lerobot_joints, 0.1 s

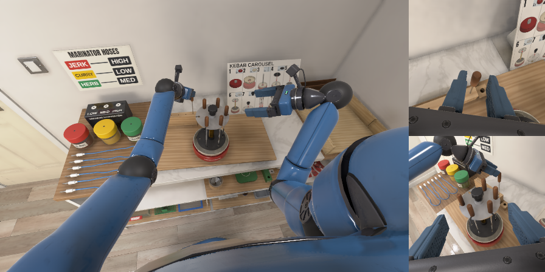R joints 44 21 128 73 -114 146, 476 -331 1278, 62 61 -49, 70 -71 0, 94. L joints -26 50 51 14 -55 161, 761 -171 1133, 56 -50 -66, -67 -74 0, 32. Torso joints 793. Base. Camera 99 -24 1709, 56 -19 -81, -32 -95 0
{"right_j1.pos": 44.5, "right_j2.pos": 21.3, "right_j3.pos": 128.1, "right_j4.pos": 73.4, "right_j5.pos": -114.3, "right_j6.pos": 145.9, "right_grip.pos": 100, "left_j1.pos": -26.3, "left_j2.pos": 50.3, "left_j3.pos": 51.3, "left_j4.pos": 14.3, "left_j5.pos": -55.1, "left_j6.pos": 161.0, "left_grip.pos": 34, "t1.pos": 793.0, "forward.pos": 0.0, "left.pos": 0.0, "turn_left.pos": 0.0}

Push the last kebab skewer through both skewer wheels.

{"right_j1.pos": 44.5, "right_j2.pos": 21.3, "right_j3.pos": 128.1, "right_j4.pos": 73.5, "right_j5.pos": -114.3, "right_j6.pos": 145.8, "right_grip.pos": 100, "left_j1.pos": -26.6, "left_j2.pos": 53.5, "left_j3.pos": 42.0, "left_j4.pos": 15.2, "left_j5.pos": -49.1, "left_j6.pos": 159.4, "left_grip.pos": 27, "t1.pos": 793.0, "forward.pos": 0.1, "left.pos": 0.1, "turn_left.pos": 0.0}
